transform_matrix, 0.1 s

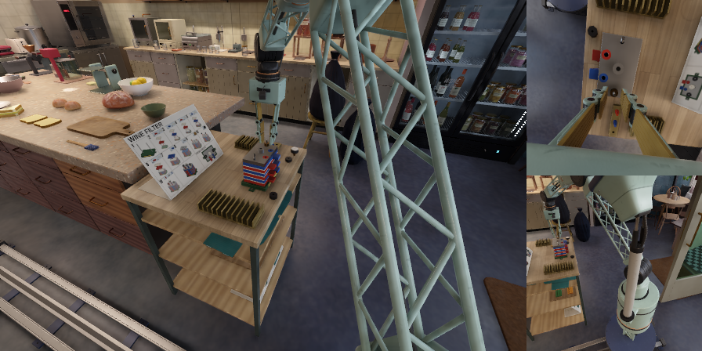R 888 -72 1019, 1 0 -100, 63 78 1, 33. Base. Head -16 37. Camera 64 185 1465, 77 -23 -60, -28 -96 0
matrix: -0.780 0.626 0.005 0.888 0.626 0.780 0.005 -0.072 -0.001 0.007 -1.000 1.019; gripper: 0.033
base: 0.000 0.000 0.000
head: -0.286 0.643

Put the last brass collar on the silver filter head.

matrix: -0.836 0.548 0.001 0.898 0.548 0.836 0.007 -0.072 0.003 0.006 -1.000 1.041
head: -0.284 0.643
